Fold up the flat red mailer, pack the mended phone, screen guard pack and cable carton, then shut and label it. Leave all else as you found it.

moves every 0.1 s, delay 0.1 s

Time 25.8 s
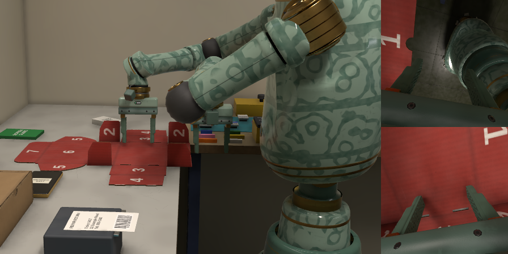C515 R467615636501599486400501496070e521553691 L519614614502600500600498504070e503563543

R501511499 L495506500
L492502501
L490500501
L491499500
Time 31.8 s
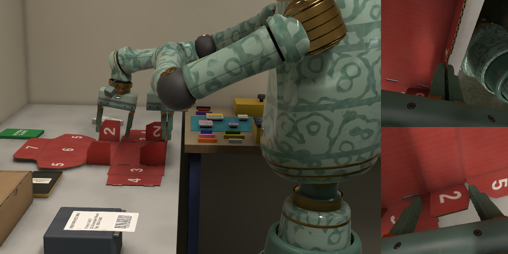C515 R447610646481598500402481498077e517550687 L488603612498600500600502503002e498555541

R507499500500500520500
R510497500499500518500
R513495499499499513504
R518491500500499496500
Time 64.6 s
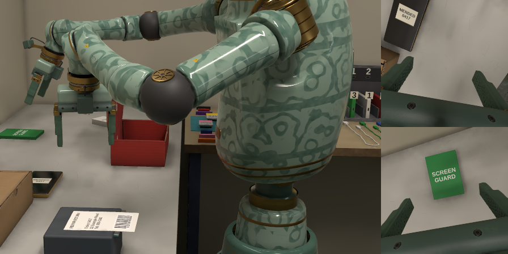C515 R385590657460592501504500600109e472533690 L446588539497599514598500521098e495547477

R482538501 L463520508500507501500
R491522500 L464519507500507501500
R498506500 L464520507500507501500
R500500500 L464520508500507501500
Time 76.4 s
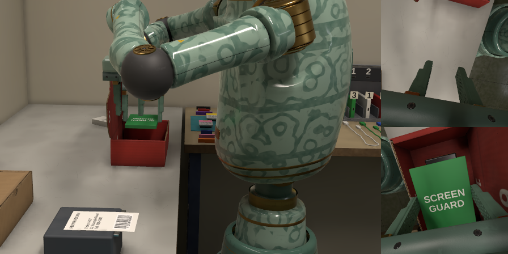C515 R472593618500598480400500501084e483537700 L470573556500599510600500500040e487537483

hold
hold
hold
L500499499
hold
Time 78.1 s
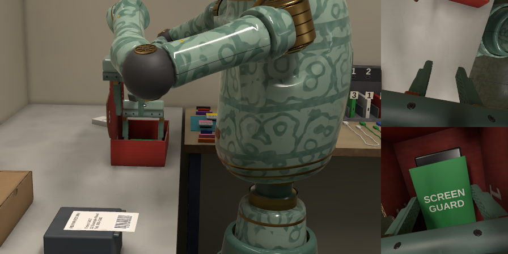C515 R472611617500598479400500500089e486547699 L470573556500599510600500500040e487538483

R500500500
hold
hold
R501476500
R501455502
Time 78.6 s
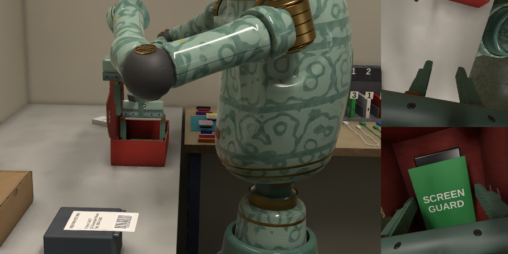C515 R472610617501598479400501500095e486547699 L470573556500599510600500500040e487538483

R501456511501496501500
R503468523502491501494
R505482538503484501500
R506493549504479502490
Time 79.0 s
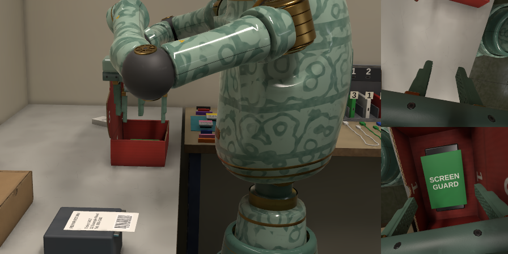C515 R473594624501598481400499490089e488537704 L470573556500599510600500500040e487538483

R507498554505477502500
R508500555506477502496
R506500555505477502500
R504500555505477502500
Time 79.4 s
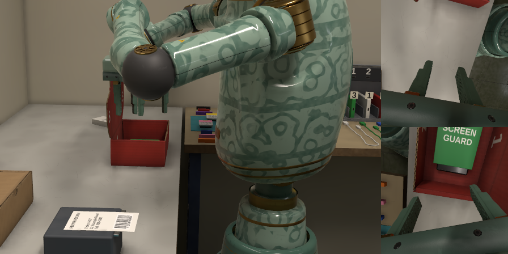C515 R475593648502599489410497457081e505527716 L470573556500599510600500500040e487538483

R496502551505480502500
R486505546504483502500
R474507541503488501500
R465509537502491501497
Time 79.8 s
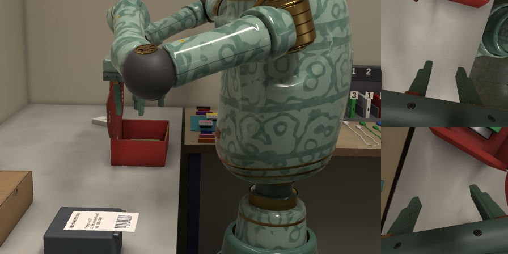C515 R471595670502600495426498433081e519519720 L470573556500599510600500500040e487538483

R460511534502492501497
R459511533502493501500
R458510534502493501500
R458510534502493502500
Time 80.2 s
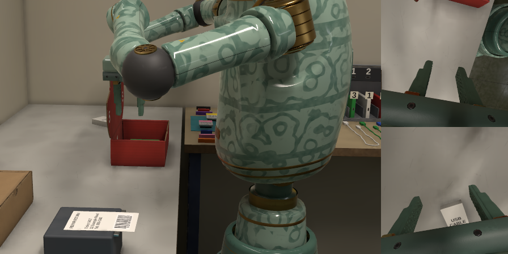C515 R453599685502600497434499425078e514522719 L470573556500599510600500500040e487538483

R458511533502493502500
R462510530502493501500e475511490
R476506518502495501500
R491501506
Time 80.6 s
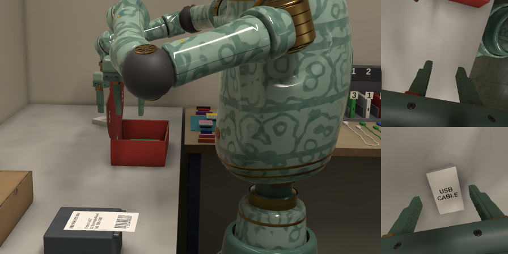C515 R436604698501600499442500419078e504528715 L470573556500599510600500500040e487538483

hold
hold
hold
hold
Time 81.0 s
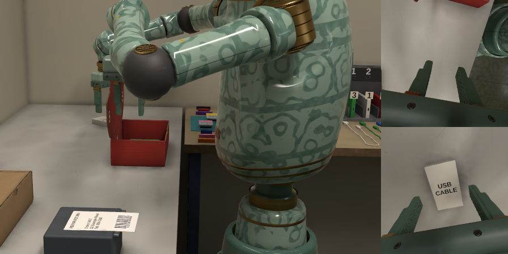C515 R436604699500600500442500418078e503528715 L470573556500599510600500500040e487538483

R500512499
R500524498
R500526499
R500522500
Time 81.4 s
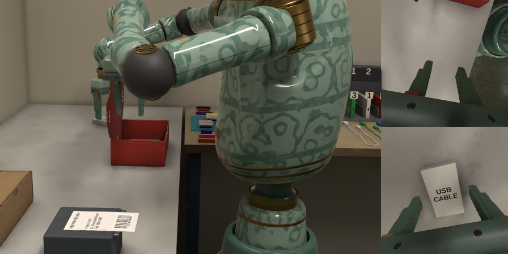C515 R435611698500600500442500418078e502530714 L470573556500599510600500500040e487538483

R501513499
hold
hold
R500499501500500500483
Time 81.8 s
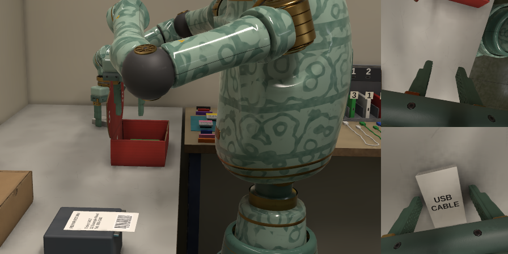C515 R435616698500600500442500418078e500532713 L470573556500599510600500500040e487538483

R500500501
hold
hold
R501500499500500500492
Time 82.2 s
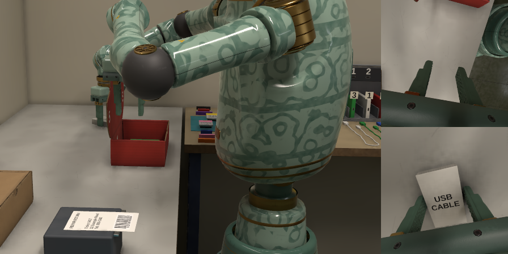C515 R435616698500600500442500418061e500533713 L470573556500599510600500500040e487538483

hold
hold
hold
R500488500
R500474500
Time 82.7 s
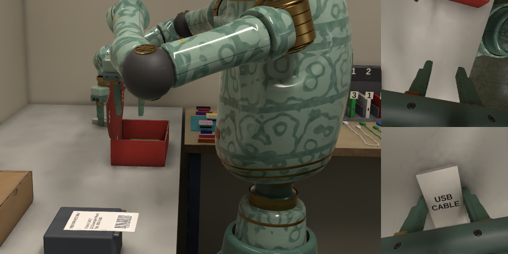C515 R435616698500600500442500418054e500533713 L470573556500599510600500500040e487538483

R500460500
R500451500
R500448500
R500451500
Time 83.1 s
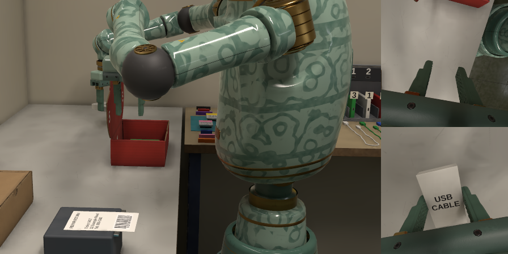C515 R435600698500600500442500418054e504527715 L470573556500599510600500500040e487538483

R501469500
R500489500
hold
hold
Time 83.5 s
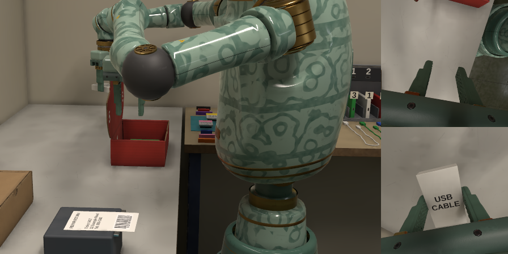C515 R435586698500600500442500418054e505524716 L470573556500599510600500500040e487538483

R501499500 B499500499
B492500495
B478501487
B464502479
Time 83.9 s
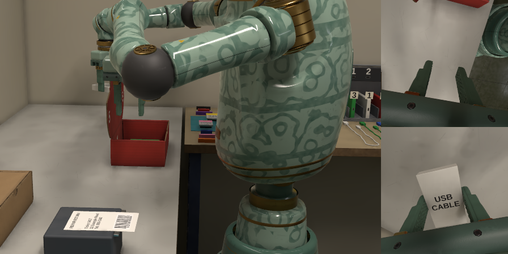C515 R437587699501600500442501419054e507524717 L471573556500599510600500499040e488538483

B452502472
B445502468
B444503466
B447503468
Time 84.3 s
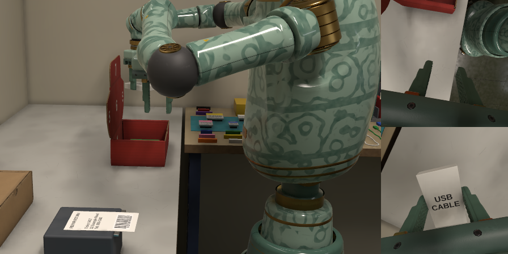C515 R466586710500600500436500424054e537524722 L489573565501599510600500491040e499538491

B454503472
B465502479
B479501488
hold
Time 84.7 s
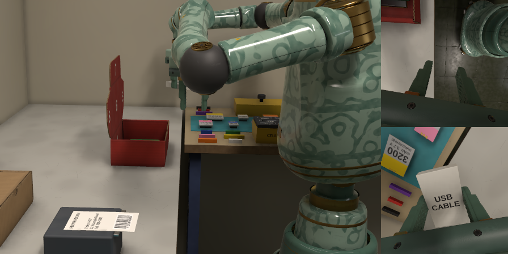C515 R498586719500600500429500429054e569524725 L508573573501599510598501483040e512538498

hold
hold
hold
hold
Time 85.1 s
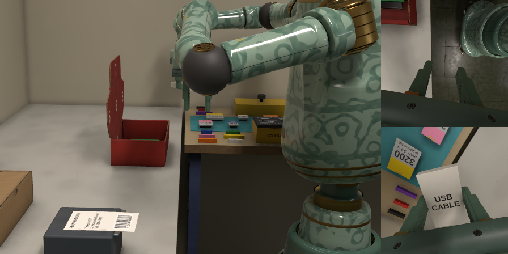C515 R500587720500600500429500430054e572524725 L508573573502599510598500482040e513538498

hold
hold
R494501478500505500500
R488502456500510500500
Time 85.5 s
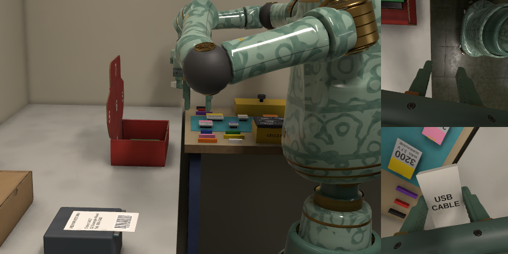C515 R500587720500600500429500430054e572524725 L509573573502599510598500482040e513538498

R485502448500511500500
R485503449500511500500
R486503450500511500500
R485503449500511500500
